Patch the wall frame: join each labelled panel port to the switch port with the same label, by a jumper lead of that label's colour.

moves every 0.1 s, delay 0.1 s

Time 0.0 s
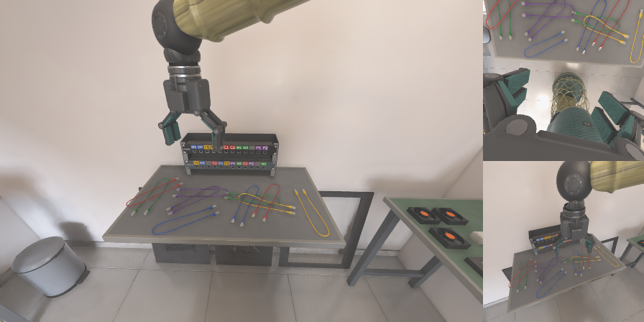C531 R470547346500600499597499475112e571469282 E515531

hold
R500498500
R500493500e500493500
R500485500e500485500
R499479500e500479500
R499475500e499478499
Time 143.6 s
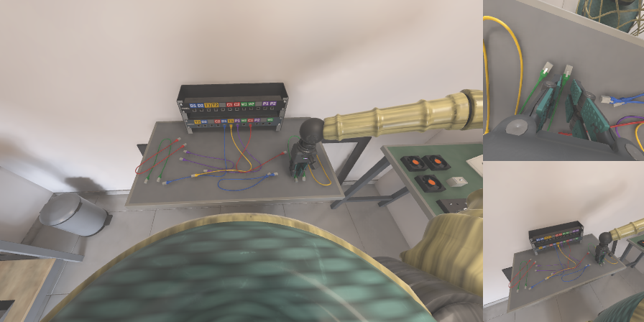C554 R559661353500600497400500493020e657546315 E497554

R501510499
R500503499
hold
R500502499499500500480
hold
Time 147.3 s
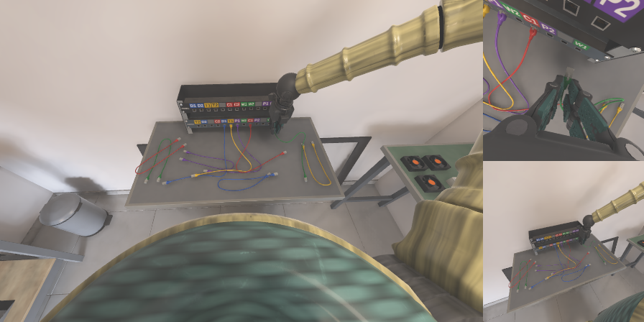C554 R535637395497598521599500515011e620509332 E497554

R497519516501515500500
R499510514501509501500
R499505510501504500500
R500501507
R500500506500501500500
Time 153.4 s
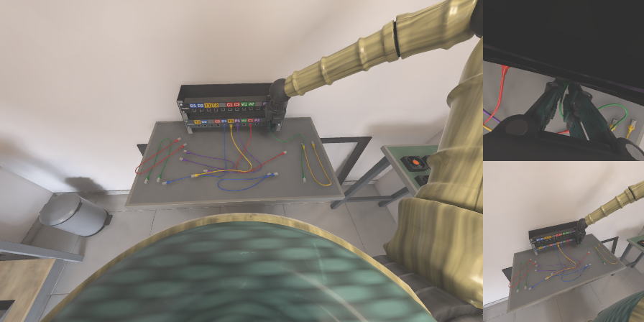C554 R534647409498597522600500505011e612515341 E497554

hold
R500500500500500500500
hold
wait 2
R500500499500500500510
R500500499500500500508
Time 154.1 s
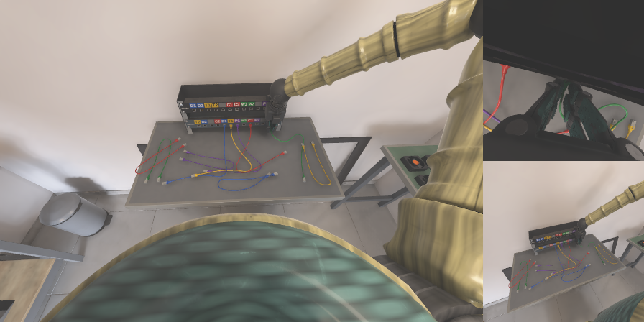C554 R534647409498597522600500505012e612516341 E497554

R500499500
hold
R499497499
R500488492500501500500
R498479484500500500507
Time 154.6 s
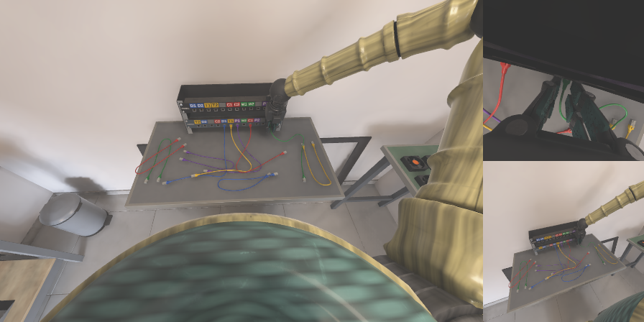C554 R534646408498598522600500505019e613514340 E497554

R490479472500497500500e504485488
R477486467499492500500e498488494
R457496474498486499500e481496508
R440503485497481499500e465503521
R433506490496479499500e458509526
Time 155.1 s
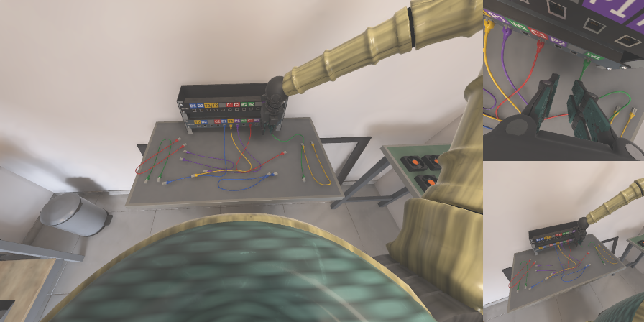C554 R521639396496598520598500520026e606509341 E497554

R432504490496479499500e457511526
R434504489497479499500e455514525
R434504490497478499500e454514523
R433505490497478498500e453516522
R433505490497479498500e452518520
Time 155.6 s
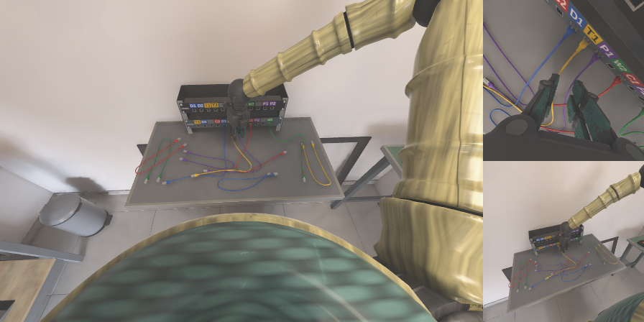C554 R485642390493599511582500557026e581516353 E497554

R434505490498479498500e450520518
R435504490498479498500e449519515
R435504490498479498500e448519512
R438506491498480498500e449521510
R449512492499482498500e456522508
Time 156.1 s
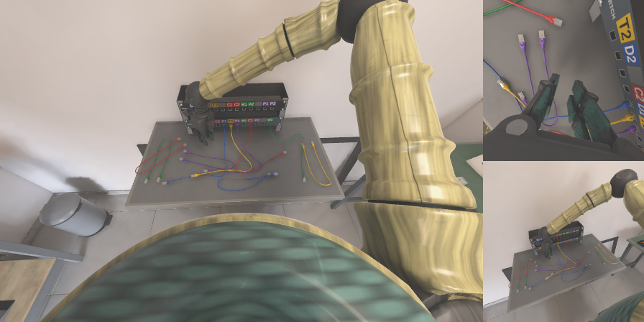C554 R450644383495600504554500584026e553526361 E497554

R462516494499485499500e465521506
R478519497500489499500e478519505
R490518499500493500500
R497515499500496500500
R500510500500497500500
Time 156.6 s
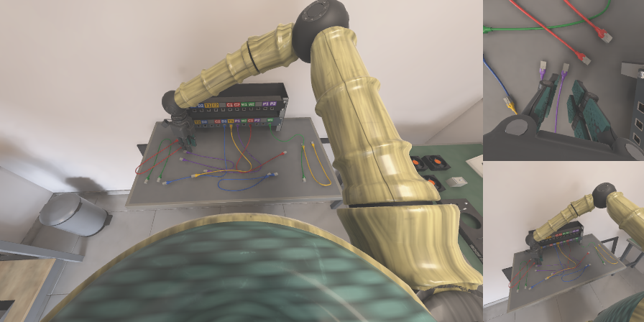C554 R435654381497600501535500594026e541536363 E497554

R500506500
R500505500501499500500
R500503500
R500502499
hold
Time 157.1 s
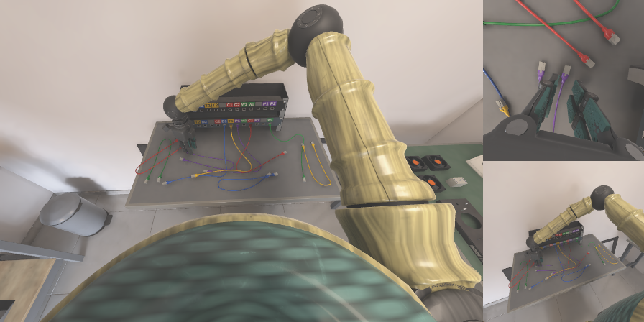C554 R435656381497600502532499595026e540537363 E497554

hold
R500501500499499500493
R500508500
R501515499500499500500
R500518498e497510502
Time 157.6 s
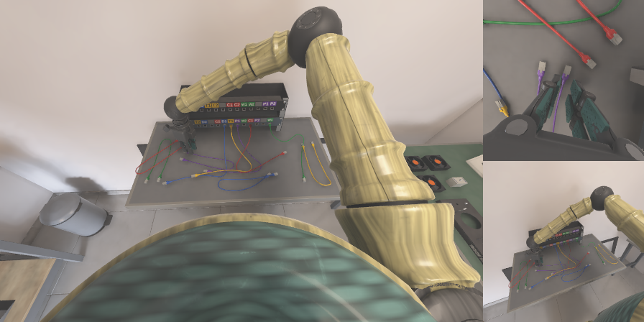C554 R435659381497600501531500595020e539539364 E497554

R500515498500499500500e498510502
R500509498500499500500e500508502
Re500503501
R500503500500500500481
hold
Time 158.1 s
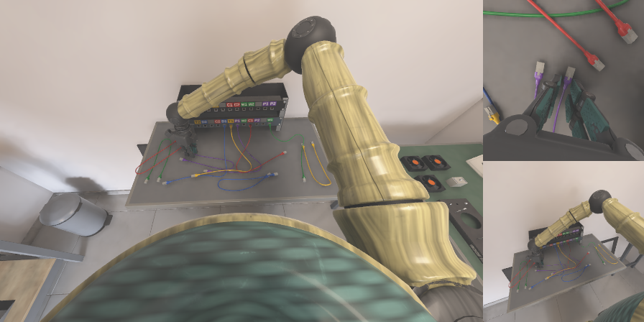C554 R435664380497600501530500595019e539542365 E497554

hold
hold
hold
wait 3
R501490500500501500500
R501476498501504501500
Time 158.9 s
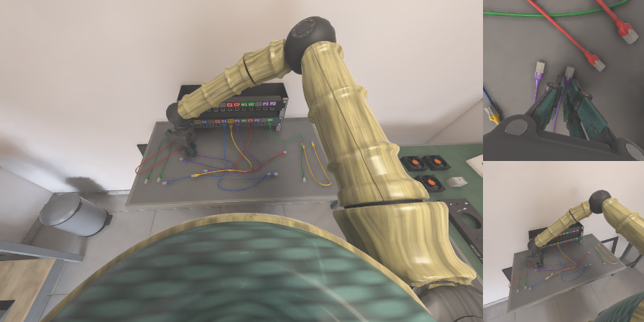C554 R435664380497600501530500595011e539542365 E497554

R502457493501506501500e512471493
R504445486500507501500e516464490
R506439481500508501500e518459487
R507437477500508501500e519454483
R509437475500507501500e520455481
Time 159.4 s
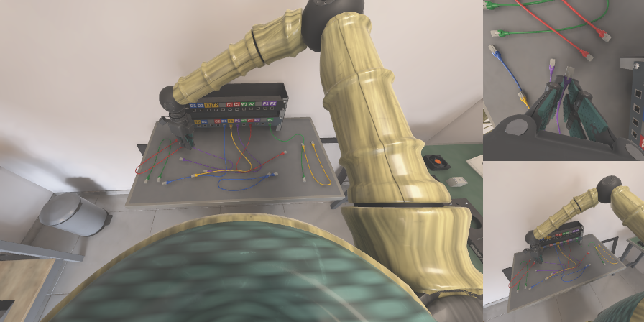C554 R437638374495600503542499591011e548520358 E497554

R509436474499507501500e521458480
R508436474499508500500e520460479
R508435475500508500500e519461477
R507435477500508501500e519463475
R506434479500508501500e518465474
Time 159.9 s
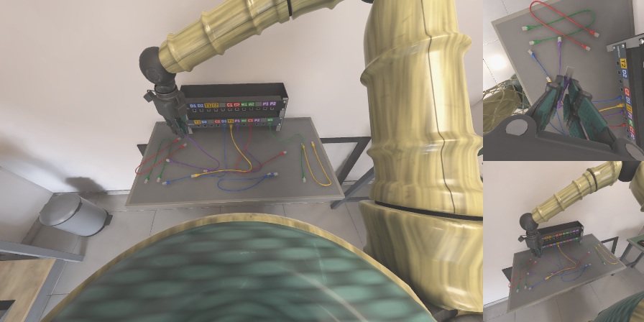C554 R442607362494600505553499585011e557502348 E497554

R504433484500508501500e515468475
R502432487500508501500e513470475
R500431491499508500500e510473475
R499430494500508500500e506475476
R497431497500508501500e503477477
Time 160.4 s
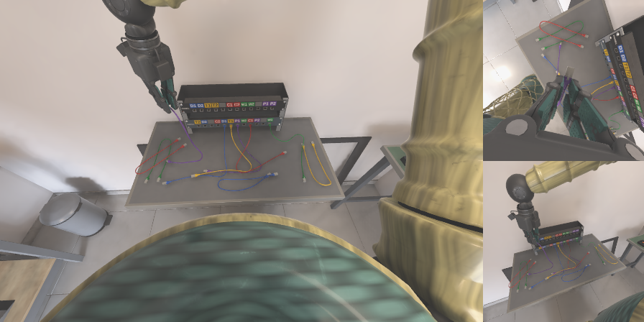C554 R444571354493600506565500576011e565485335 E497554

R496431499501508501500e500478478
R495431500501507501500e497479478
R495434500501508500500e493480478
R493444495501511501500e490480477
R491463491501514501500e489481477
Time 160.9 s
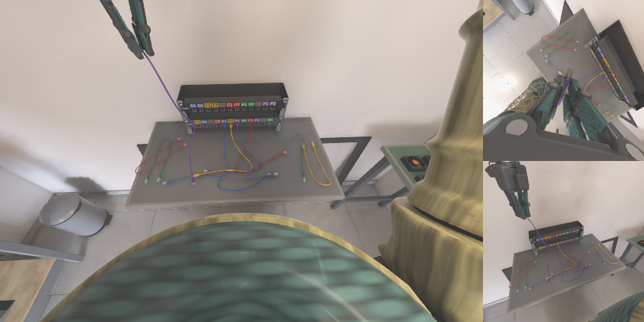C554 R442531353492599509577500564011e564471320 E497554

R492504487502513501500e492488486
R495545487502510501500e496497497
R505566494501509501500e502503504
R515566503500509501500e508506507
R527560511500508501500e516508509
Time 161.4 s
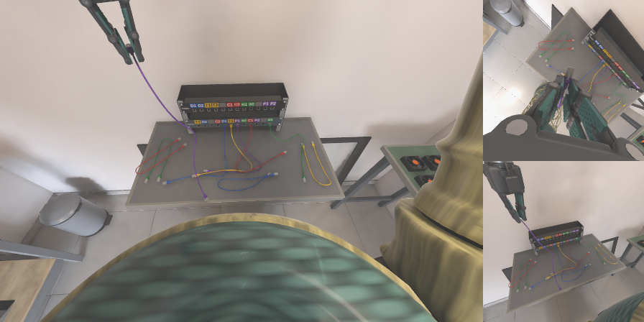C554 R441545348493599514589500546011e563469318 E497554

R536554517501508501500e522509509
R540551521501508501500e525510508
R541549523501508500500e523511508
R541549524501508500500e521511508
R541549524501508500500e520511508
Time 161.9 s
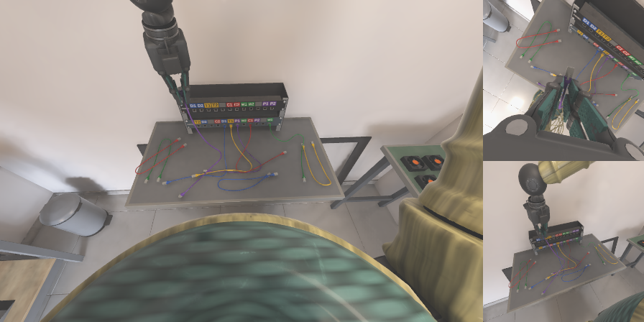C554 R461574359494599516595501533011e575475323 E497554

R541548523502507500500e518512508
R541547523502508500500e516513509
R541548523501508500500e514513510
R541549524501508500500e513514510
R541549524502508499500e511515511
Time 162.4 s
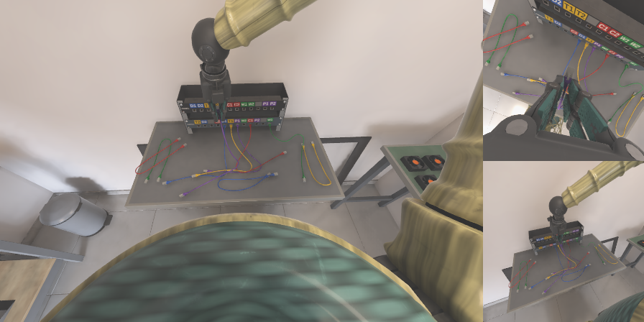C554 R483601372495598518598501519011e584483328 E497554

R541548523502508499500e510517512
R541548524502508500500e510517513
R541549524501508500500e509519514
R541548524501507500500e507520514
R539547524502507499500e506521515
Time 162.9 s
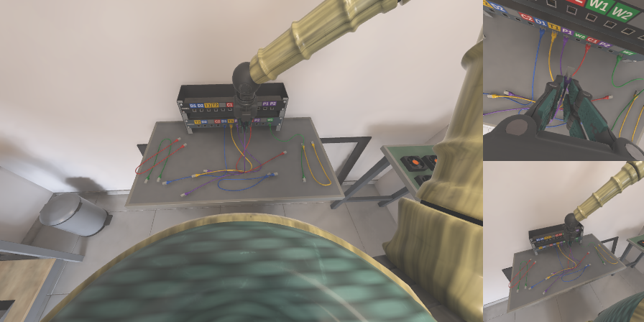C554 R503625384498598521600501505011e589491334 E497554

R530541525502508499500e500521516
R519534526502509499500e494519517
R508525524502507500500
R501515520502505500500
R499507515501503499500
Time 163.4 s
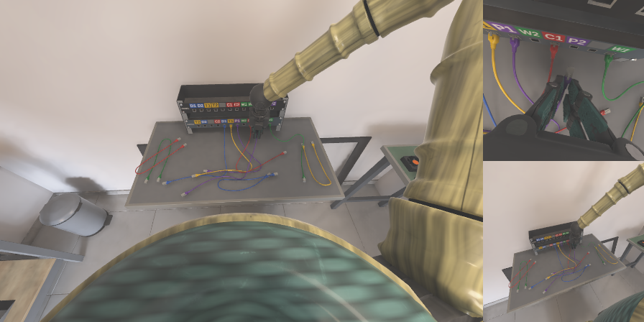C554 R517646398501597523600501491011e588503344 E497554

R499503511
R499500508501501500500
R499500505
R499499504
hold
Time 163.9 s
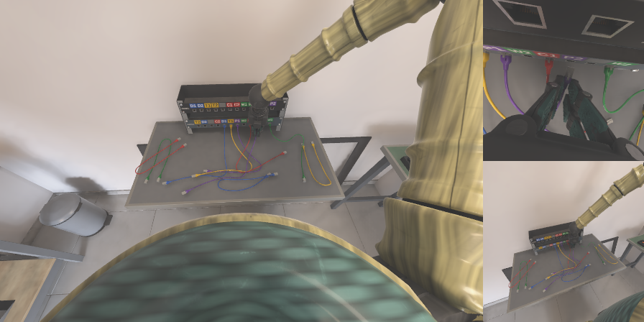C554 R516648403503597524599500488011e586504345 E497554

hold
R500500500
hold
hold
hold
